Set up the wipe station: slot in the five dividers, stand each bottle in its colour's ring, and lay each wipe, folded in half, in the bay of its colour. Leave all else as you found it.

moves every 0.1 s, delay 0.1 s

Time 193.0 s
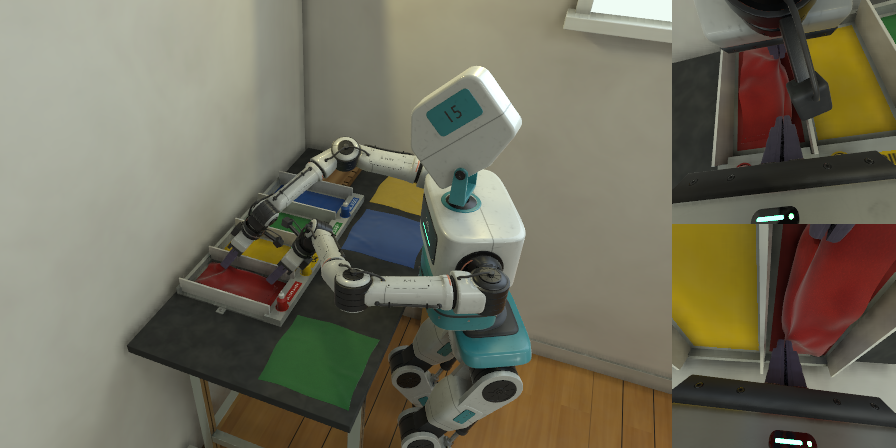C537 R420806599446584512464491407002e513725632 L457806581445581517539508592002e515738499

hold
hold
hold
R500500500500500500514 L500500500501500500514
hold
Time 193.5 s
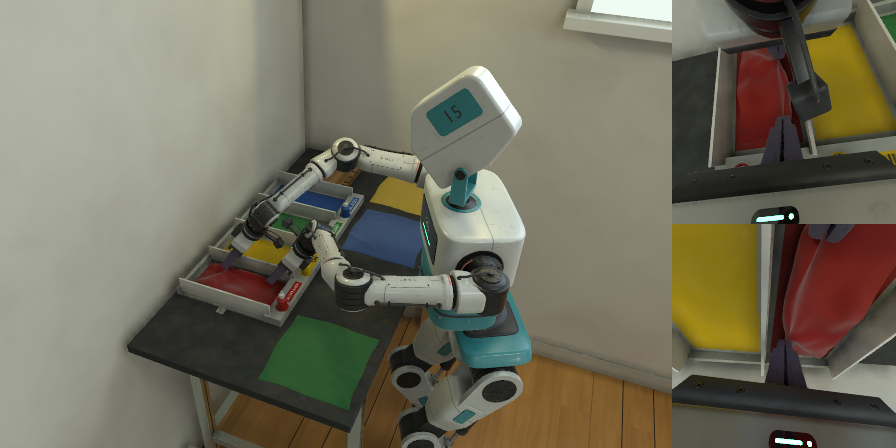C537 R420807599446584512464491407002e513726633 L457806582445581517539507592002e515738499

hold
hold
hold
hold
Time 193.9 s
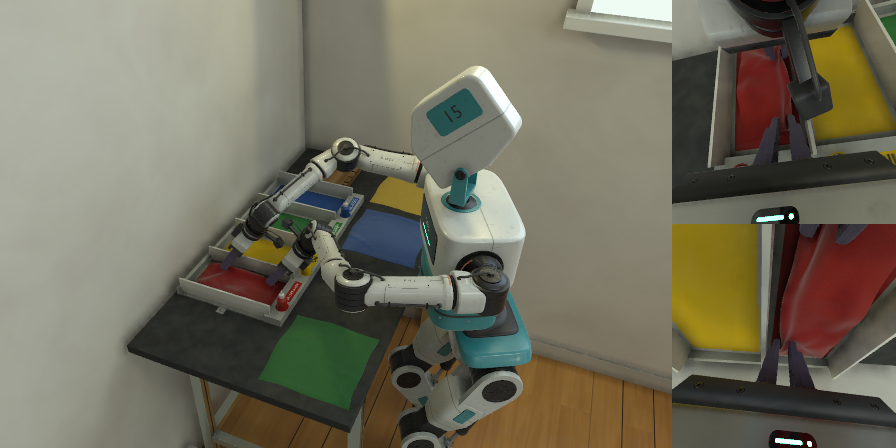C537 R420807599446584512464491407016e513726633 L457806582445581518539507592016e515738498

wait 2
R501497499 L500497499
R501493499501500499503 L500493499
R500486498 L501487498
R500481496501500500500 L501482497500500500503
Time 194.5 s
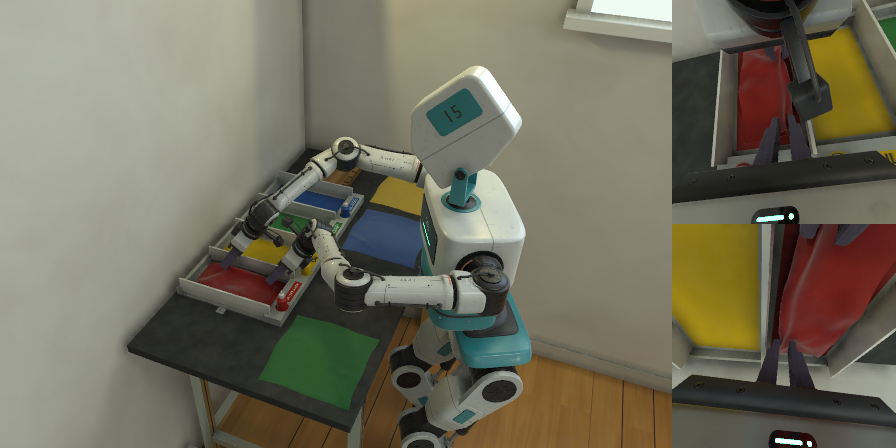C537 R420802598447584513464492407016e513724632 L457802581445581518539506592016e515737498

R501479496501500500500 L501479496
R501479496501500499504 L501479497501500499504
R500481496501500499500 L500481498
R500484497 L500484497
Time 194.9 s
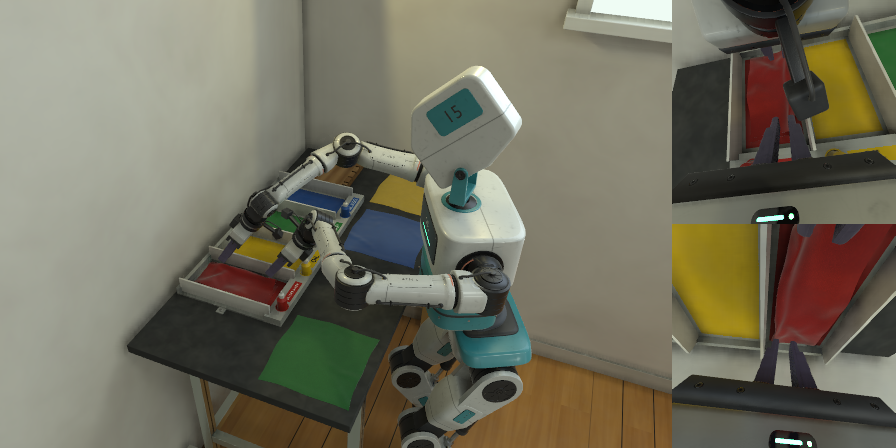C537 R420794597448584514464494407020e514720631 L457794580445582519539505592020e515733495

R501489499501500500500e501492496 L501489498e500491496
R500493499 L501494499
L500497500
R500500500
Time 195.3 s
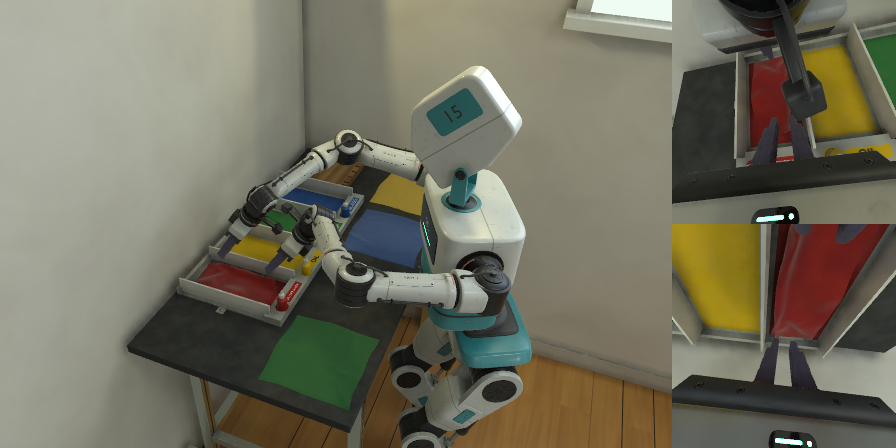C537 R420791596448584515464494407020e514718630 L458791579445582519539505592020e515730494

hold
hold
L499503500501500500480
L499507501
L498513501501500499500
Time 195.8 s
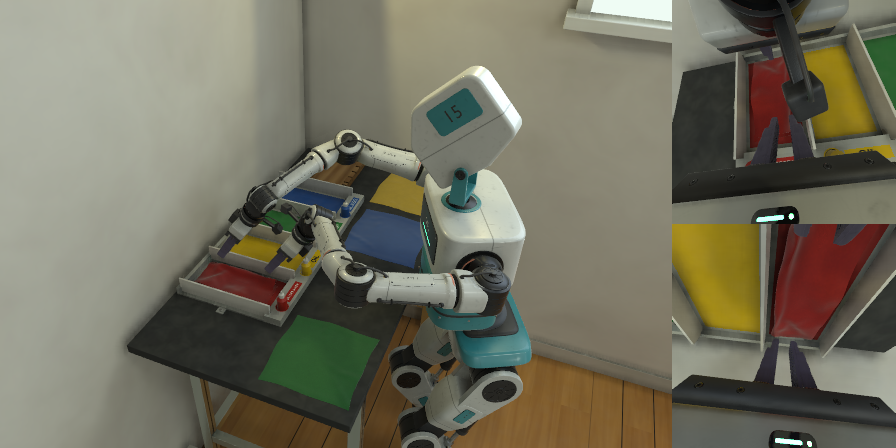C537 R420791596448584515464494407020e514718630 L457792579445582519539505592020e515731494

L497517502502500499500
L497519503503500499500
L497519503503500499500
L499519504
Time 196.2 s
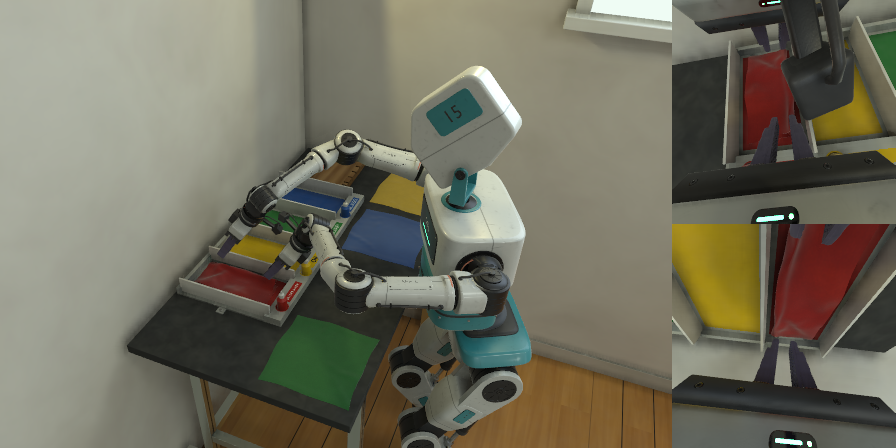C537 R420791596448584515464494407020e514718630 L456801581447582522539500592016e515737494

L501518507
L502516507e500505508
L502513506
L502509505
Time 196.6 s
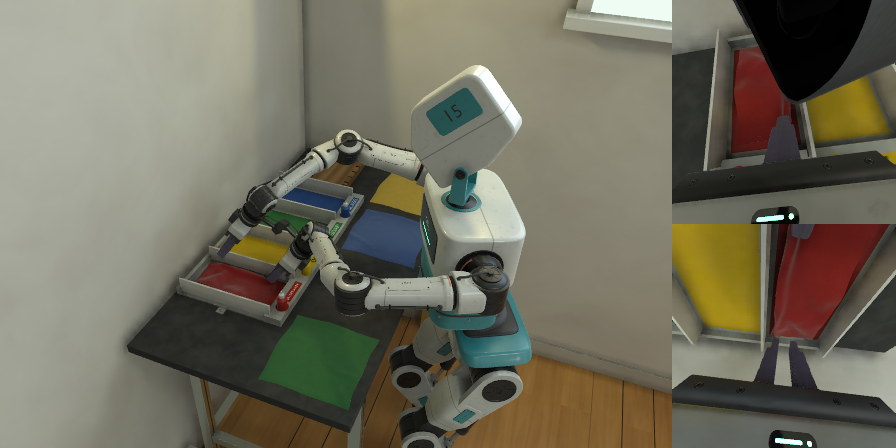C537 R420791596448584515464494407020e514718630 L457807583447582522539500592000e515740497

L501506502
hold
hold
hold
L500497499
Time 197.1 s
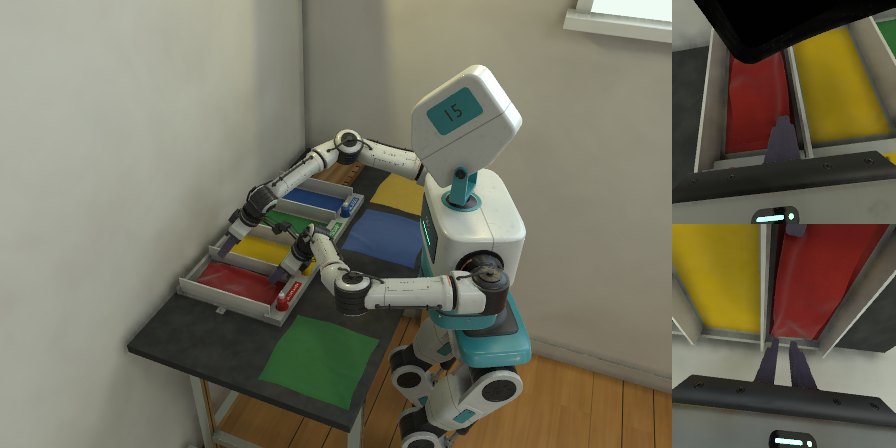C537 R420791596448584515464494407020e514718630 L457808584447582522539500592000e515741498

L501493498
L501486497
L500480495500500500515
L500477494
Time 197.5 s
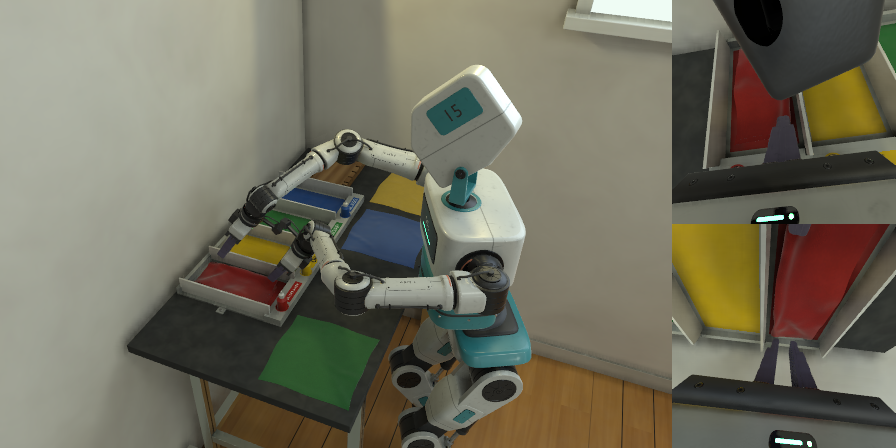C537 R420791596448584515464494407020e514718630 L457801582447582522539500592000e515738496

L501478494500500500520
L501480495
L500483496500500500522
L501488497
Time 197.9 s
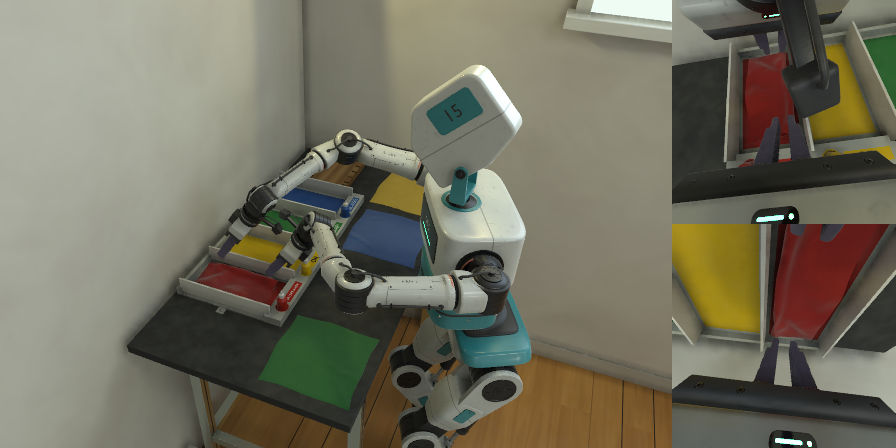C537 R420791596448584515464494407020e514718630 L458794580447582522539500592022e515733493

L500493498
Le501494499
L500499500
hold
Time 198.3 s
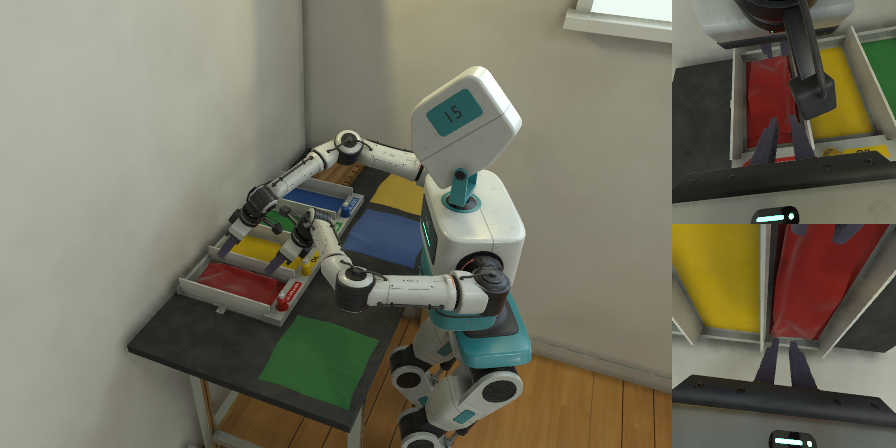C537 R420791596448584515464494407020e514719630 L458792580447582522539500592022e515731493

hold
R501495499501502499500 L501495497500501499500
R503490497501504498505 L502489493500503499503
R506479493502507497500e500488484 L504477486500505499500e504485483
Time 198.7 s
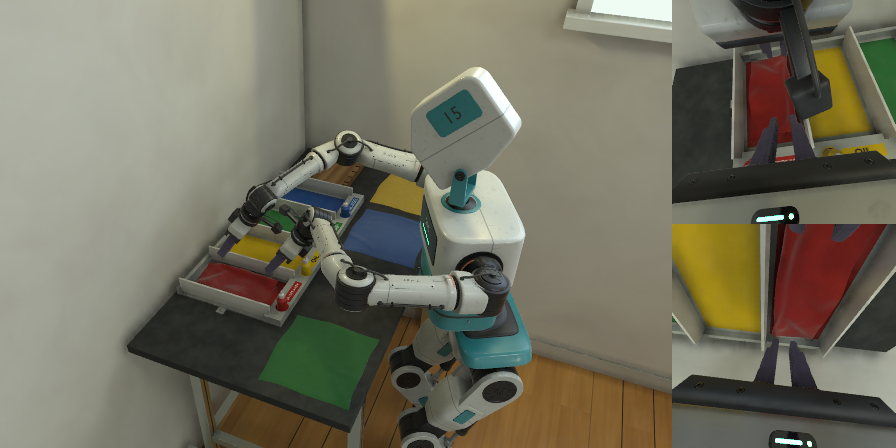C537 R421789595449585517461496408020e514718628 L458789578448582523541500591022e515730490

R509472491502510496506e501486477 L507469481499508498504
R514474488500512496500 L509472474498511496500
R518483487499514495500 L511482469496513495500
R520488485497514495500 L512487465496514495500
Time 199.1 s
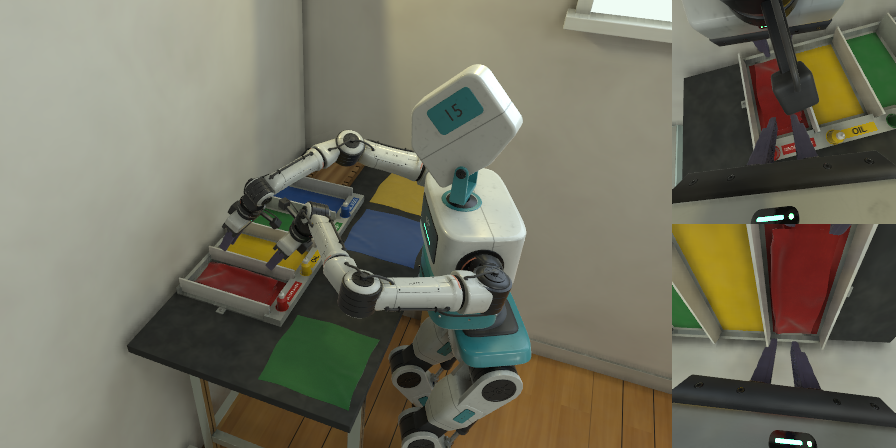C537 R428778590460588526443499418026e514713618 L462777565457586529557501582026e518724478

R522491483496514495500 L514492463496514494500
R523493484496515494500 L514494462495514494500
R524495483496515494500 L513495462495515494500
R524497483496515495500 L513496461495515494500e512499476
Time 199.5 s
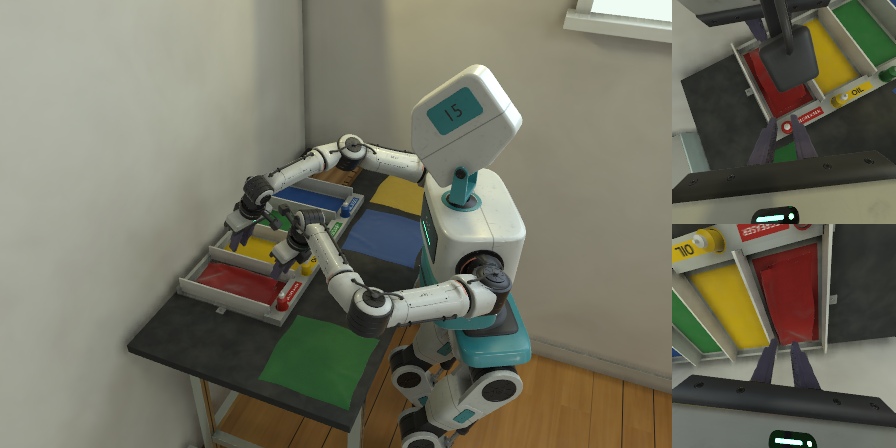C537 R438775582474592527426499433026e515712611 L468774548472591531574500567026e523724464

R525497484495515495500 L512498462494515495500e512497479
R526499483493514495500 L510500466493514495500
R527501482493514496500e502494502 L509502469491513496500
R528504482492514496500e502492505 L508503470491513496500
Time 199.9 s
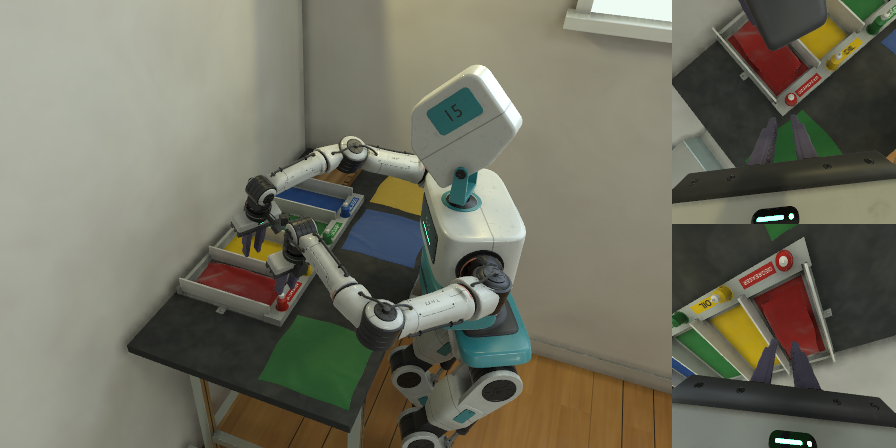C537 R450775574485596522413498451026e515711609 L473774533483595525587502549026e527724457

R528504482492513496500e501495508 L507504470491513496500
R527504482492513496500e501497510 L507505470491513496500
R527505481492513496500 L507505471490514496500
R528504481492513497500 L508504470490513496500
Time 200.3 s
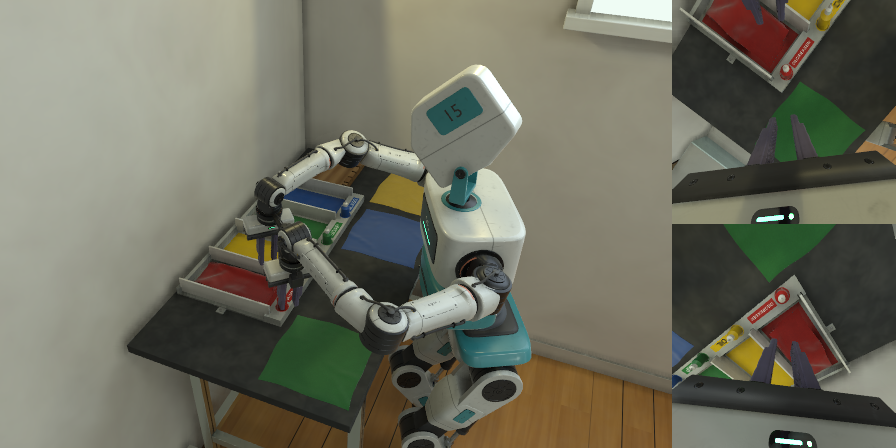C537 R460776567493599514406497467026e516709613 L475776521492598516595502532026e529723454

R528504481492513497500 L508504470491513497500
R527505482491514496500 L507506471491513497500
R527506481491514496500 L507508472491513497500
R527509481491513497500e501497513 L506510475490513498500
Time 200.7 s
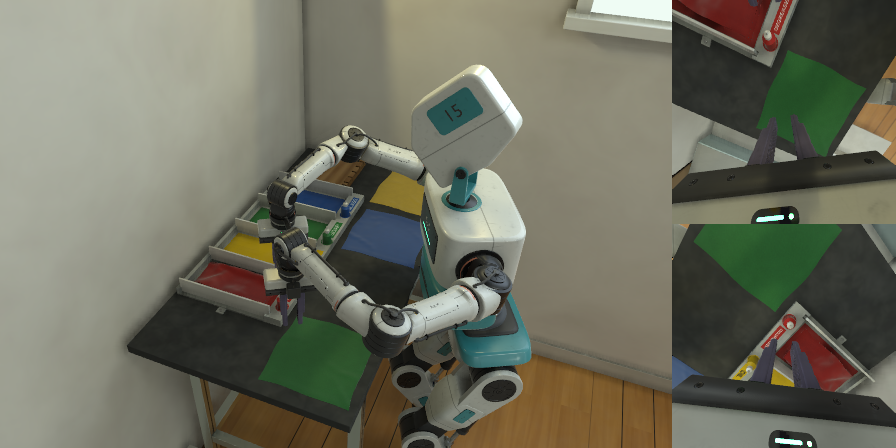C537 R472779558498600502401499488026e516708619 L478779508499600503599501512026e530723452

R528512480491512499500 L507512477489513499500
R529515480491512500500 L507514479489512500500
R529518479490513500500 L507517481489512501500
R529519479490513501500 L506518482489513501500
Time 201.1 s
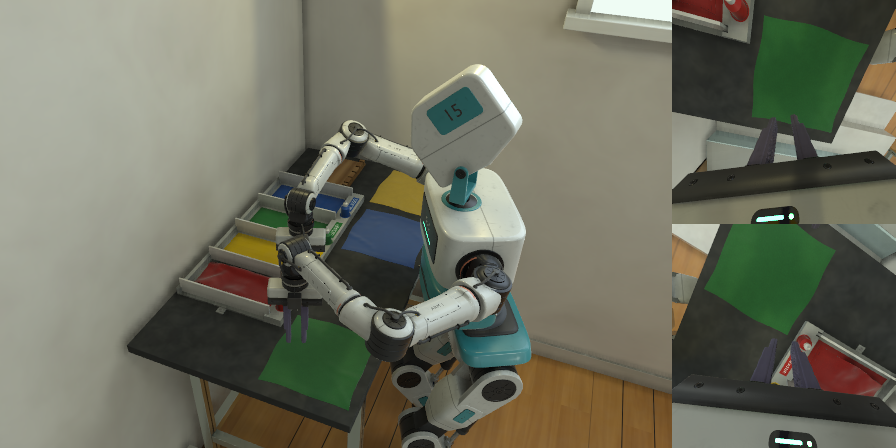C537 R485785549497599488400498508026e517708625 L481785499498599487600502493026e531725450

R529518480490512501500e502498509 L506518482490513501500e504501495
R528518480490512501500e502497505 L506518483490512501500
R527519481491512501500e501498501 L506519484490512502500
R524524483491511500500e499501498 L505524485490511502500
